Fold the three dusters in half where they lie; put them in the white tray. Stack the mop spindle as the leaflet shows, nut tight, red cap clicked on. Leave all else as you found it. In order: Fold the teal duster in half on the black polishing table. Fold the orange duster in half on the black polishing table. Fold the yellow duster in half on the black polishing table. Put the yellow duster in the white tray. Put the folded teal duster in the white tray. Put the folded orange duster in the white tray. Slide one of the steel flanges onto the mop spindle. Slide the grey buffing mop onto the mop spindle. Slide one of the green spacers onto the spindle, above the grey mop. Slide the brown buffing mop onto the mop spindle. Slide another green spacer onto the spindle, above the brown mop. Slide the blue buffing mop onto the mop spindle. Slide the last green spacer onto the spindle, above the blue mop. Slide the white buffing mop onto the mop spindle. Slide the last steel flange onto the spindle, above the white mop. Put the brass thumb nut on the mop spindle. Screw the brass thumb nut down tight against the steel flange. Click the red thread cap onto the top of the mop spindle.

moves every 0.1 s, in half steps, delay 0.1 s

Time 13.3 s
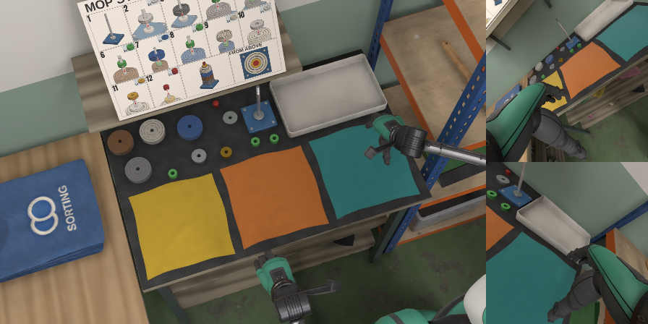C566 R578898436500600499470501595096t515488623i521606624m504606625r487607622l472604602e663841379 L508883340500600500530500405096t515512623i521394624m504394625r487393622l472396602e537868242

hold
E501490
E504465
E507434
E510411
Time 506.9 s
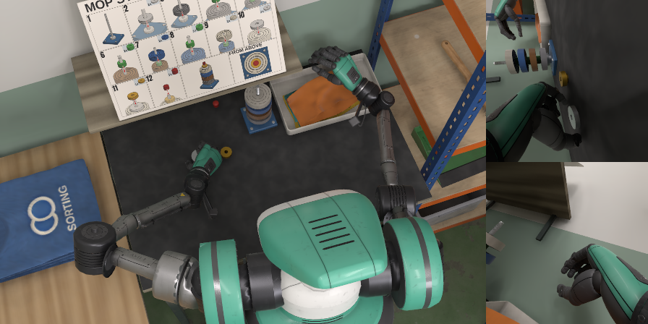C566 R538896499422534553477406525020t515529624i521564625m504565625r488564622l472567609e582889389 L451926442453564560421500439040t515491625i515416625m506456574r490460566l478461560e403847350

L500504500
L500504500
L500504500
L500500500
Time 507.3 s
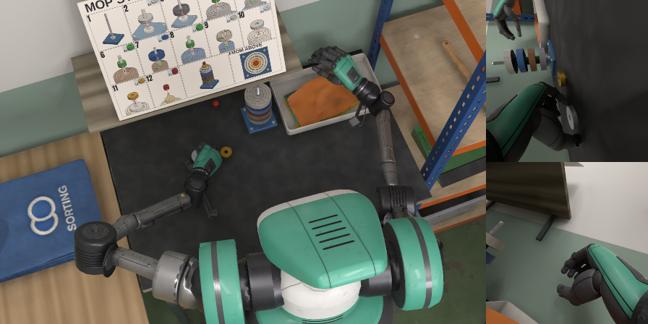C566 R538896499422534553477406525020t515529624i521564625m504565625r488564622l472567609e582889389 L451927442453564561421500439040t514491625i515416625m506456574r490460566l478461560e403848350

hold
hold
Lt501499500
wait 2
Li500501500
Lt501494500i500506500
L498498499t501489500i500512500
Lt501489500
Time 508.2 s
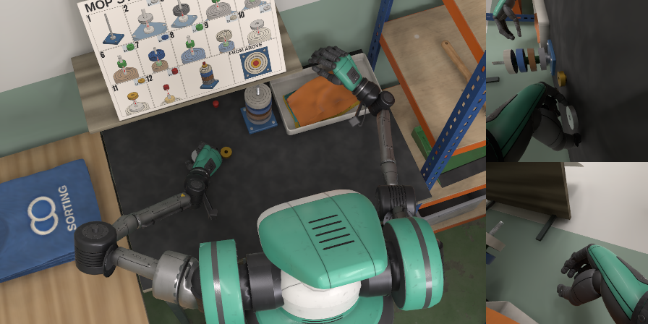C566 R538896499422534553477406525020t515529624i521564625m504565625r488564622l472567609e582889389 L451927442453564560421500439032t515486625i515422626m506456574r490460566l478461560e403848350

Lt500492500i500505500
Lt500498500i500500499
Li500505499r500500499
Lt501494498i501511498m500500497r500500497l501500498
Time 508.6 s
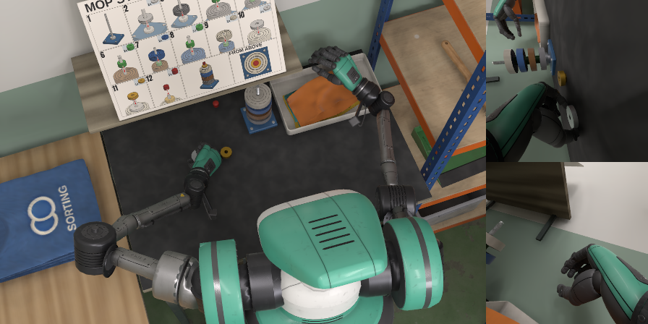C566 R538896499422534553477406525020t515529624i521564625m504565625r488564622l472567609e582889389 L451927442453564560421500439025t515481625i515426625m506456574r490460566l478461560e403848350

Lt502488497i502516497
Lt501487498m500500497r500500497l501500497
Lt501485498m500500497r500500497
Lm500500497r500500497l501500497
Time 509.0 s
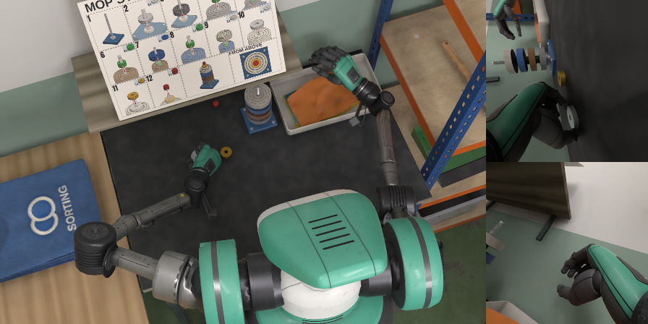C566 R538896499422534553476406525020t515529624i521564625m504565625r488564622l472567609e582889389 L451926442453564560421500439024t515481624i516429625m506456570r490460562l479461557e403848350

Lm500500497r500500497
Lm500500497r500500497l500500498
Lm500500497r500499497l500500498
hold
